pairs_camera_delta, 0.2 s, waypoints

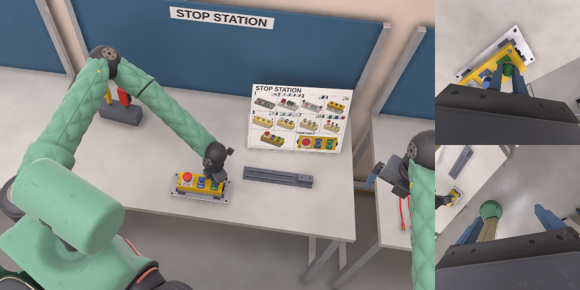R 427 126 972, -2 54 84, 80 51 -31, 110. L -11 146 1617, -1 55 84, 54 71 -45, 21. Base. Camera 1525, 2 -54 -84

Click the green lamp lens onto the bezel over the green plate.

R: position x=+1 y=-1 z=+1 | L: position x=+0 y=-1 z=+0 rotation rx=+0.0 ry=-0.2 rz=+0.1 grip=-10 | base forward=+0 left=+0 turn_left=+0.0
